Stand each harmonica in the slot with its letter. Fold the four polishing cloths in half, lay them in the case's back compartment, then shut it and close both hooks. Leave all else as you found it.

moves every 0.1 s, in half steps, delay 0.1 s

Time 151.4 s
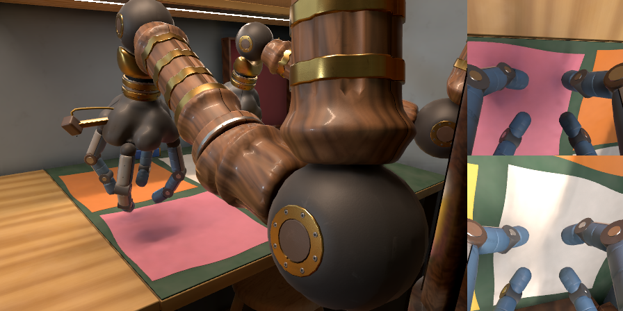C516 R494562485478593529498469595060t500460679i540500679m500540679r461500679e597531419 L459562408486597519401485502060t500540679i540500679m500460679r460500679e522530313

R424498531499512506500
R422500535499510506500
R424500537499508506500
R423498539499508506500
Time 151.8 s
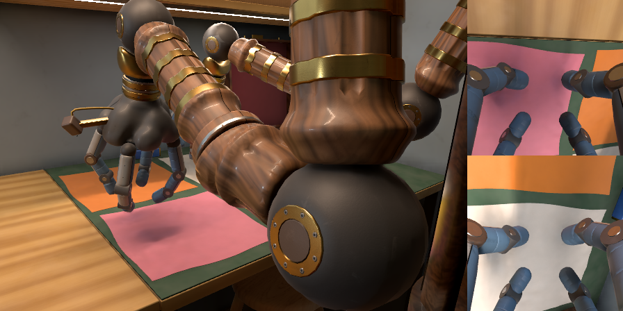C516 R476562491478593531508470595060t500460679i540500679m500540679r461500679e582525426 L459562408486597519401485502060t500540679i540500679m500460679r460500679e522530313

R425498537499508504500
R427498537499506504500m500499500
R433498538499506504500t500501500i499500500r501500500
R440498537499506504500
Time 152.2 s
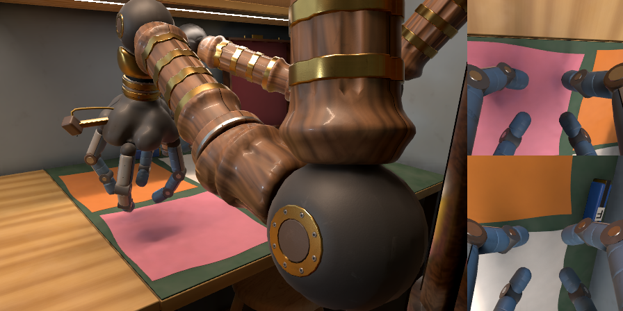C516 R458563500478592531514471595060t500460679i540500679m500539679r461500679e567515434 L459562408486597519401485502060t500540679i540500679m500460679r460500679e522530313

R452498535
R462496535499500504500m500499500
R473498532t500503499i495500498m500494498r505500498
R479498529502500502500t500501500i499500500m500499500r501500500
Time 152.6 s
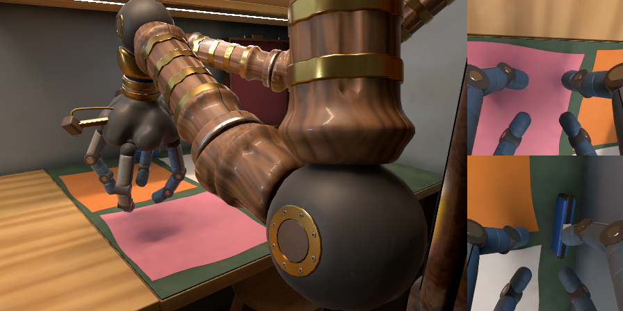C516 R446563508478592531518472594058t500461679i539500679m500539679r462500679e556505440 L459562408486597519401485502060t500540679i540500679m500460679r460500679e522530313

R486498524
R489496517r498500501
R495498509
R499496506m500501500
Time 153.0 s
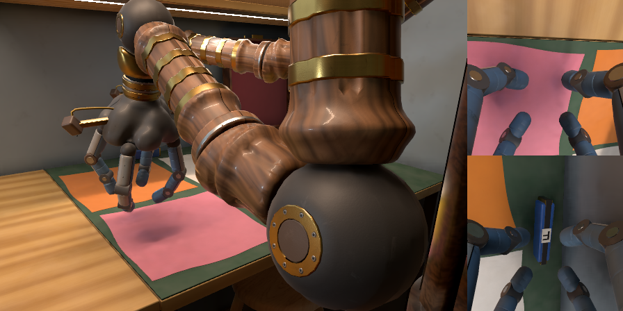C516 R442563513477592532518472594055t500462679i537500679m500537679r463500679e551499443 L459562408486597519401485502060t500540679i540500679m500460679r460500679e522530313

hold
hold
R502500498
hold
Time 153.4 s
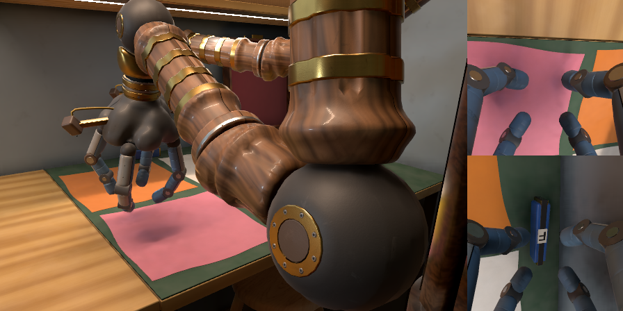C516 R441563514477592532518472594056t500462679i537500679m500538679r462500679e551498444 L459562408486597519401485502060t500540679i540500679m500460679r460500679e522530313

hold
hold
R504496499 L506500501
hold
L504498501
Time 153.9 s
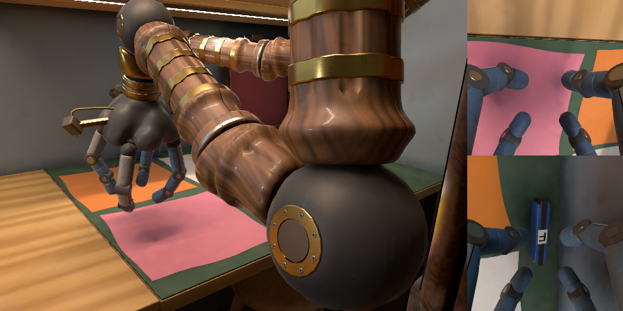C516 R441563514477592532518472594056t500462679i537500679m500538679r462500679e551498444 L459562408486597519401485502060t500540679i540500679m500460679r460500679e523530312

L504498501
hold
hold
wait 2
R502502500
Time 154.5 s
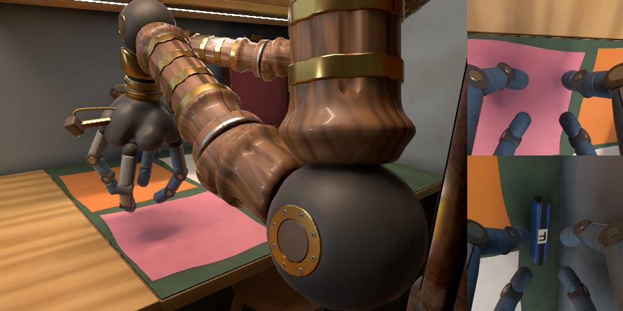C516 R441563514477592532518472594056t500462679i537500679m500538679r462500679e551498444 L460562408486597519401485502060t500540679i540500679m500460679r460500679e522530312

R502506502
R500508502500502500500
R500508502
R500508500
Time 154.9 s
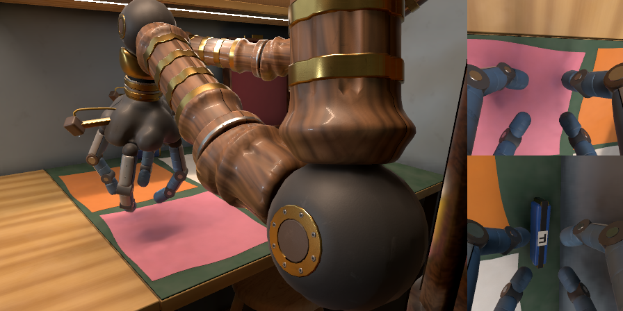C516 R441565515477592532519472594056t500462679i537500679m500538679r462500679e550497444 L460562408486597519401485502060t500540679i540500679m500460679r460500679e522530312

R500508502
R500506502
R502508500
R502508500
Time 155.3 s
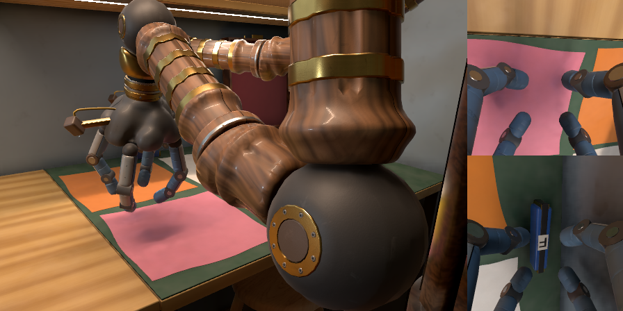C516 R440567515477592532519472594056t500462679i537500679m500538679r462500679e549496445 L460562408486597519401485502060t500540679i540500679m500460679r460500679e522530312

R502508500500502500500
R502508498
R502508498
R504508499
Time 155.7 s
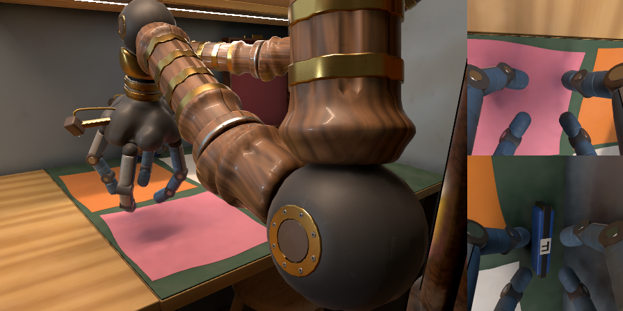C516 R440569515478592532520472594056t500462679i537500679m500538679r462500679e548495445 L460562408486597519401485502060t500540679i540500679m500460679r460500679e523530312

R504510499
R502510500
R502506500
R502506498
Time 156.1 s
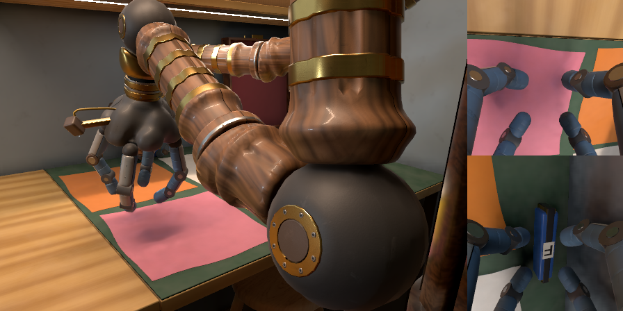C516 R440572516478592532520472594056t500462679i537500679m500538679r462500679e548495445 L460562408486597519401485502060t500540679i540500679m500460679r460500679e523530312

hold
R502500498
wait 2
Rt500502500i497500500m500497500r503500500
Ri496500499m500496499r504500499
R504496501t500505498i491500497m500491497r509500497
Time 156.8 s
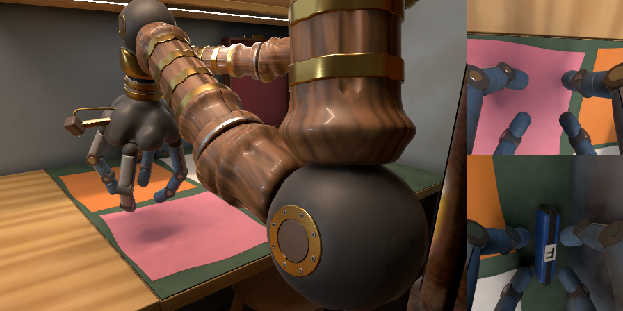C516 R440573515478592532520472594055t500463678i537500679m500537679r463500679e548495445 L460562408486597519401485502060t500540679i540500679m500460679r460500679e522530312

Rt500509496i486500494m500486494r514500494
Rt500509497i487500495m500487495r513500495
Rt500503500i496500499m500496499r504500499
R502498498t500502500i497500499m499497499r504501499
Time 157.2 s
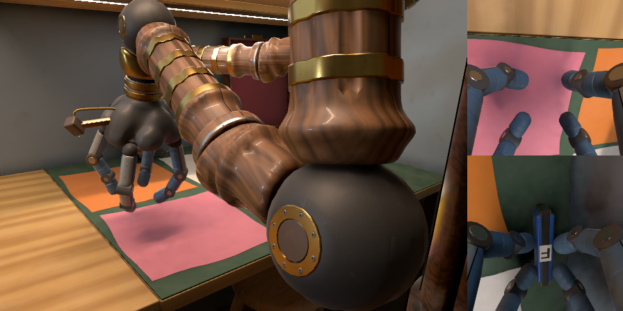C516 R440573516478592532520472594034t500472675i525500674m501525675r474500675e548495445 L460562408486597519401485502060t500540679i540500679m500460679r460500679e522530312

Rt500502499i496500498m499495498r505501498
R502500498t500505498i493499497m499493497r507501497
R502502498i494499498
hold
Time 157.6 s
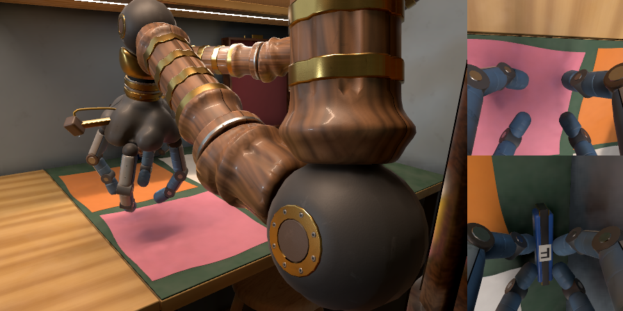C516 R440573515478592532520472594032t500473675i524501674m501525675r475499675e548495445 L460562408486597519401485502060t500540679i540500679m500460679r460500679e522530312

R504502499t500503499
Rm498493497
Rr506502498
Ri494498498
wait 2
Ri495497498r506503497
R504500499
R505496497
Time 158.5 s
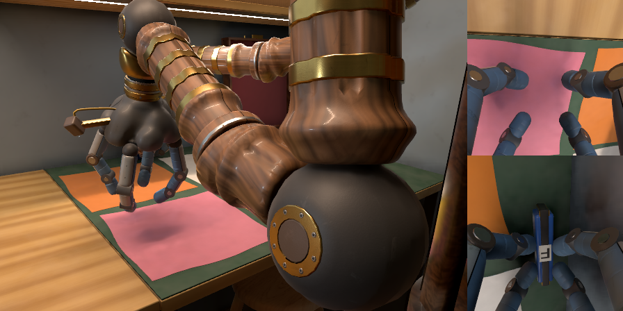C516 R440573515478592532520472594032t500474676i524501675m501525675r475499675e548495445 L460562408486597519401485502060t500540679i540500679m500460679r460500679e522530313

R507492493m497494498
R509486491
R512480490r506504497
R512476490
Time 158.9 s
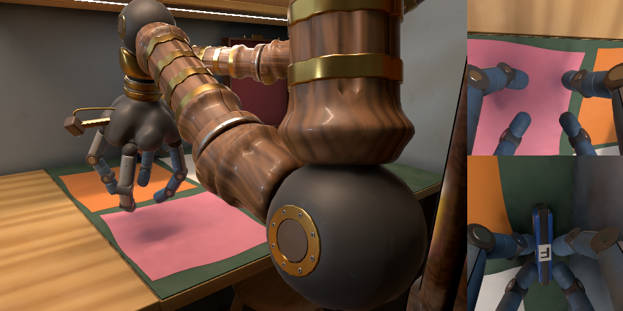C516 R441572514478592532520472594032t500473676i524500675m501524675r475499675e549497444 L459562409486597519401485502060t500540679i540500679m500460679r460500679e522530313

R516478486500498500500
R524478486500496500500
R537484485500494498500
R549486485503490496500r506505497
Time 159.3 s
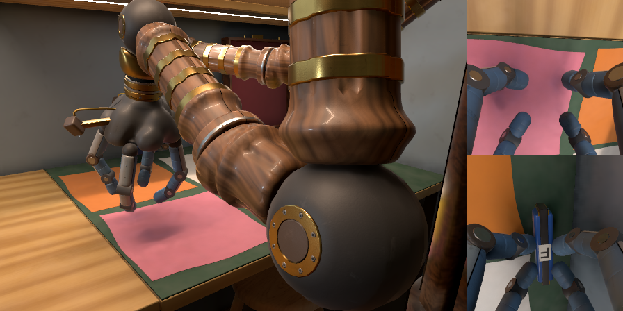C516 R444567511477592532518472594032t500473676i524500675m501524675r475499675e554502442 L460562408486597519401485502060t500540679i540500679m500460679r460500679e522530312

R559490483503488496500
R570492480503486494500m496494497
R576492479503484494500i494497497
R576494479503484494500
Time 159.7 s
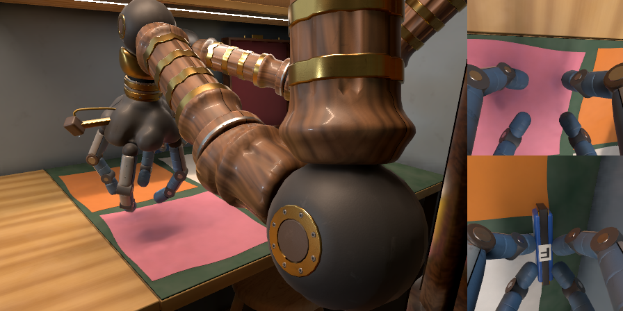C516 R457565508477592532509470595032t500473676i524501675m501524675r475499675e565513438 L460562408486597519401485502060t500540679i540500679m500460679r460500679e522530313

R576496479503484492500
R578494482503484492500
R580494482503482494500
R578494480503482494500
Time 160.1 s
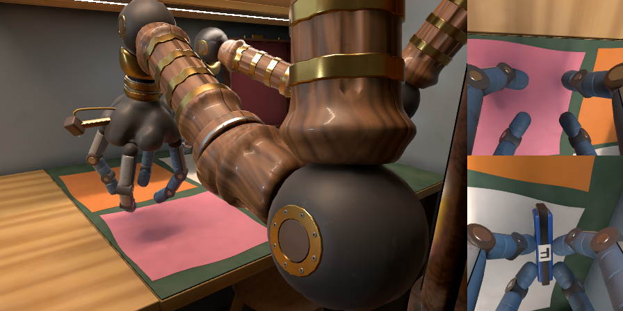C516 R474563503477592531495467594032t500473676i524500675m501524675r475499675e579522432 L460562408486597519401485502060t500540679i540500679m500460679r460500679e522530313

R578494482503482492500
R577494484501482492500
R579494488501480492500r506506497
R578494492503478490500
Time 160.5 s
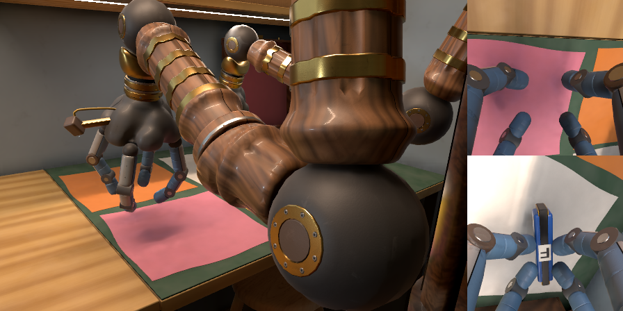C516 R491562499476592530481466592032t500473676i524500675m501524675r475499675e592528426 L460562408486597519401485502060t500540679i540500679m500460679r460500679e522530313

R580494496503476490500m496494497
R579494498503474492500
R579494500503474490500i495496497
R579492500503474490500
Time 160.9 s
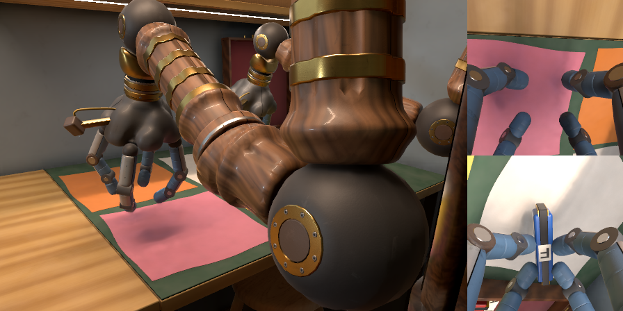C516 R508561498476593528462465585032t500473676i524500675m501524675r475499675e603532420 L460562408486597519401485502060t500540679i540500679m500460679r460500679e522530313

R581490500503472490500i495496498m495494497
R581492500503472490500
R579492500503474490500
R579492502503474490500
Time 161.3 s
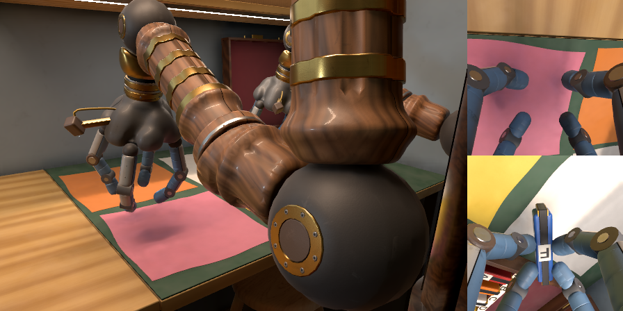C516 R525559498477594526442465574032t500473676i524500675m501524675r475499675e611534414 L460562408486597519401485502060t500540679i540500679m500460679r460500679e522530313

R579492502503472492500t500504498
R576494504503474492500
R574494507503476490500
R567494514502478490500
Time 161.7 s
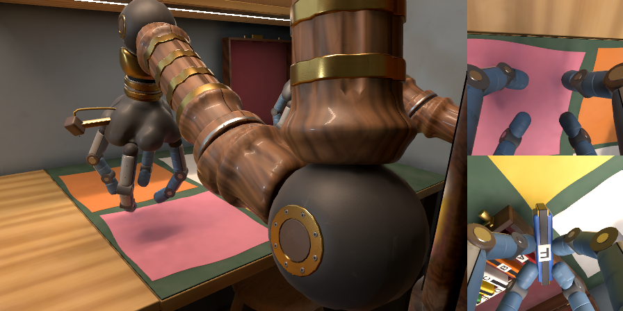C516 R543558499477594524426467559032t500473676i524500675m501524675r475499675e618535408 L460562408486597519401485502060t500540679i540500679m500460679r460500679e522530313

R561496522499480492500
R558500529499482494500
R555500535499482494500
R555500539499484492500
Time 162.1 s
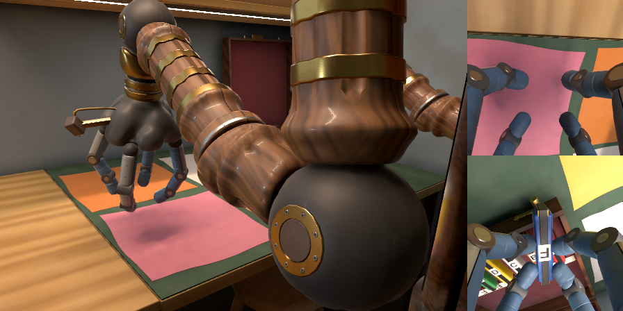C516 R556557503479596520416471546032t500473676i524500675m501524675r475499675e619535408 L460562409486597519401485502060t500540679i540500679m500460679r460500679e522530313

R550500540499486492500
R550500542499484494500
R552500540499484494500
R552498540501484494500r506507497
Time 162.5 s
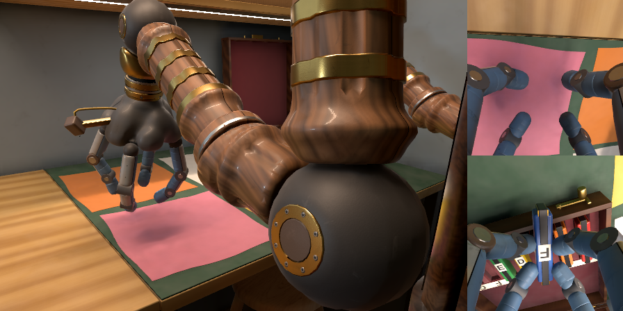C516 R568558512481597517409476535032t500473676i524500675m501524675r475499675e618535414 L460562409486597519401485502060t500540679i540500679m500460679r460500679e522530313

R551500538501486494500
R549500538499486494500
R549500538499484494500
R547498538501486494500
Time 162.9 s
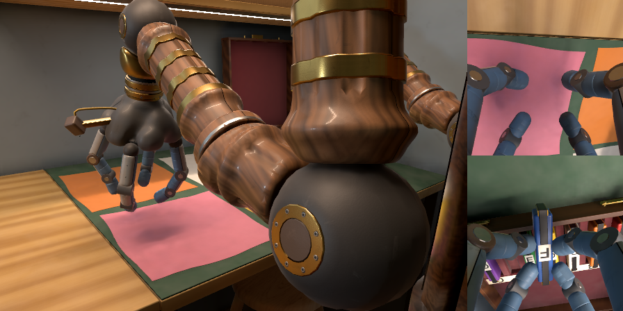C516 R579558521483598514405480523032t500473676i524500675m501524675r475500675e616534421 L460562409486597519401485502060t500540679i540500679m500460679r460500679e522530313

R543500533501488494500
R535500526501490494500
R524498518501492496500
R515496510500496498500
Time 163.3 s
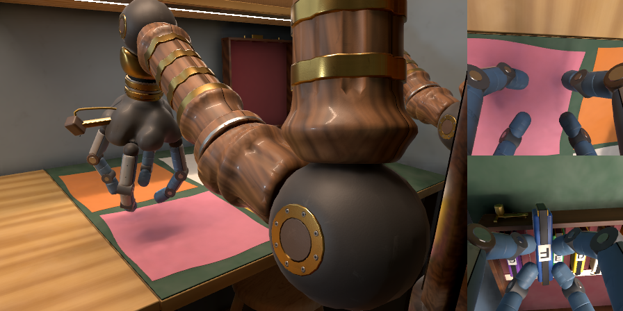C516 R589559529486598512402484514032t500473676i524500675m501524675r475500675e615532427 L460562409486597519401485502060t500540679i540500679m500460679r460500679e522530313

R507498505500498498500
hold
R500498498
hold
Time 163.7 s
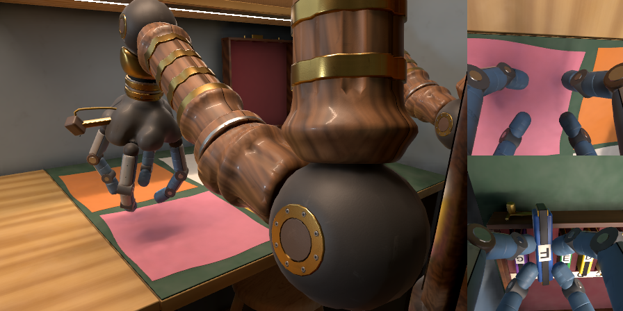C516 R591558531487598512402485511032t500473676i524500675m501524675r475500675e615532429 L460562409486597519401485502060t500540679i540500679m500460679r460500679e522530313

Rm494494498r507507497
hold
hold
hold
R498500498
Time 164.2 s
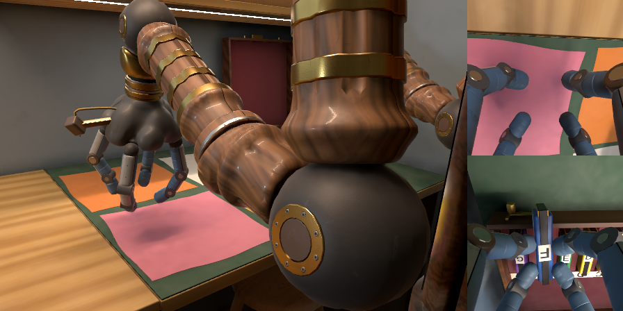C516 R591558531487598512402485511032t500473676i524500675m500525676r475500676e615532429 L460562409486597519401485502060t500540679i540500679m500460679r460500679e522530313

hold
R500498498
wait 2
L500500498
R500500498e496494497 Le504494503
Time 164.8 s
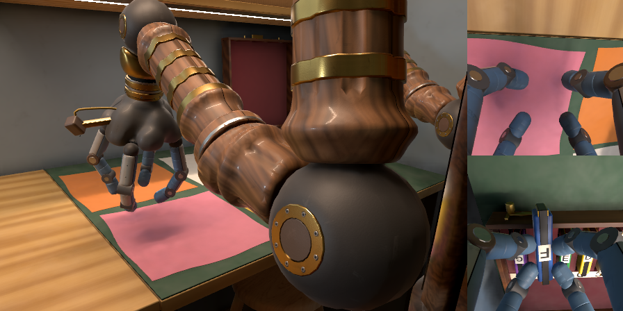C516 R590558531487598512402485511032t500473676i524500675m500525676r475500676e615532429 L460562409486597519401485502060t500540679i540500679m500460679r460500679e522530313

Re499486496 L500500498e504484499
Re501478492 Le503474494
R502500498i496496498m494493496r508507495e503472490 Le503466492
Re504468488 Le503462490
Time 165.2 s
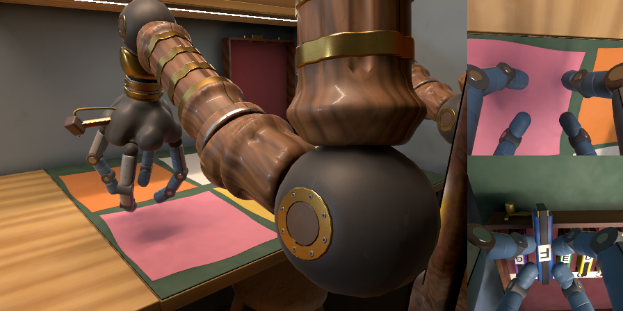C516 R590559531487598511402485511032t500473676i524500675m500525676r475500676e615529428 L460562409486597519401485502060t500540679i540500679m500460679r460500679e523527312

Re504466488 Le504458488
Re506464489 Le503458490
Re506464489 Le503458492
Re503466490 Le503462492
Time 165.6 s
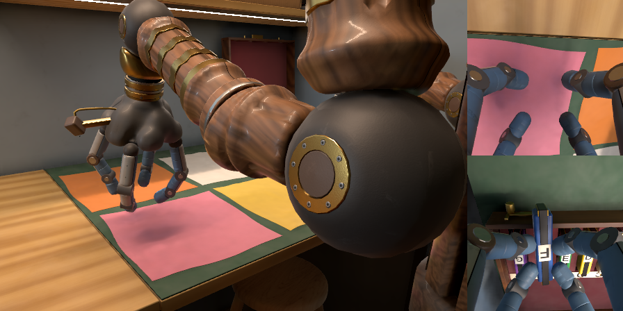C516 R590559531487598511402486511032t500473676i524500675m500524675r475500676e616522425 L460562409486597519401485502060t500540679i540500679m500460679r460500679e524518310

R500496498e501470492 Le501466494
R500496498e501474494 Le501472496
Re503480496 L500496498e500478498
R500496498 Le500488500
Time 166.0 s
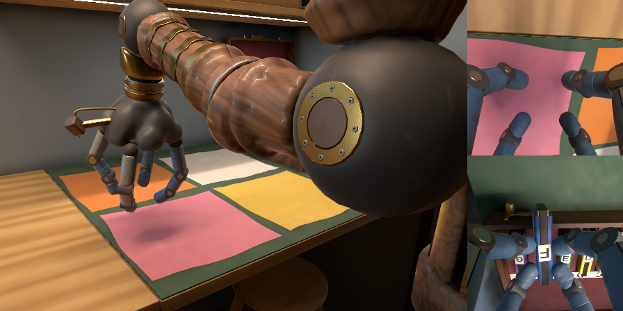C516 R590559531487598511402486511032t500473676i524500675m500524675r475500676e616515423 L460562409486597519401485502060t500540679i540500679m500460679r460500679e525510308

L502498498
R500498498
hold
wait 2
R498498500498500500500
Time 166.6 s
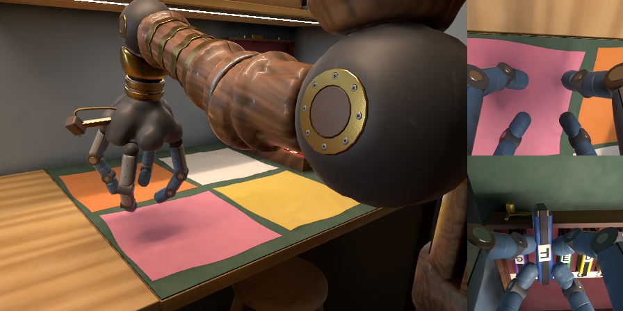C516 R590559531487598512402485511032t500473676i524500675m500524675r475500676e617514423 L460562409486597519401485502060t500540679i540500679m500460679r460500679e525509308

R497500504496500499500
R495502505494500497500
R495502507495502495500
R493502507495502495500
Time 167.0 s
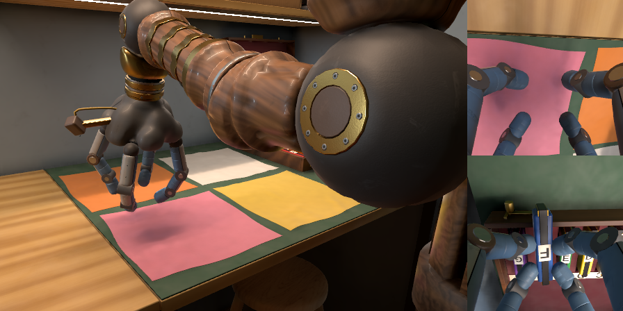C516 R590559532488599508402487512032t500473676i524500675m500524675r475500676e616513425 L460562409486597519401485502060t500540679i540500679m500460679r460500679e525509308

R493502507494500497500
R495502505492500497500
R495502505492502497500
R493502507493502495500
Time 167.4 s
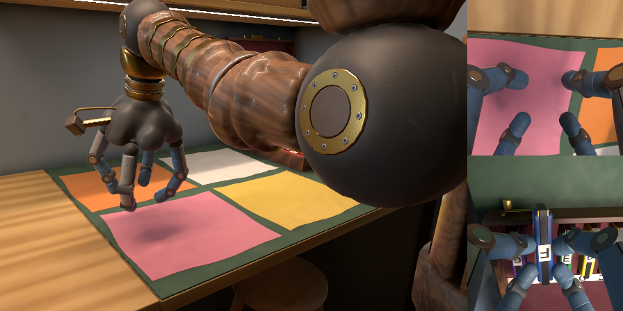C516 R588560533491600503401491513032t500473676i524500675m500524675r475500676e614512430 L460562409486597519401485502060t500540679i540500679m500460679r460500679e525509308

R495502507495502495500
R495502507496500497500
R495502507494500497500
R493500507
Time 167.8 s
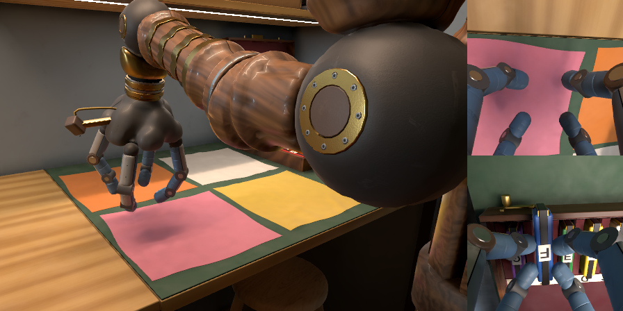C516 R587561535494600499401494514032t500473676i524500675m500524675r475500676e611510435 L460562409486597519401485502060t500540679i540500679m500460679r460500679e525509308

R493500507498500498500
R495500507498500498500
R495498507
R493498507498500500500
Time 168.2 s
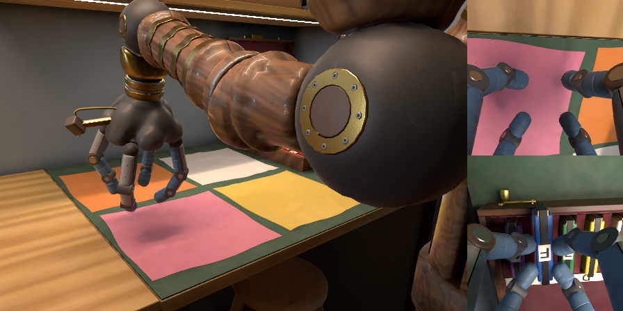C516 R585562537496600496401496515032t500473676i524500675m500524675r475500676e610509439 L460562409486597519401485502060t500540679i540500679m500460679r460500679e525509307

R493500507
R495500507t500503499i497496499m493493497
R495500507498502498500
R493498507
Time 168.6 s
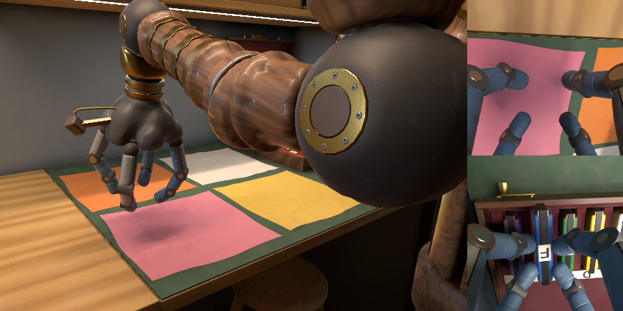C516 R584562539496600495401497515032t500473676i524500675m500524675r475500676e608508441 L460562409486597519401485502060t500540679i540500679m500460679r460500679e525509307

R493498507r509507495
R495500507
R495500507
R495502505
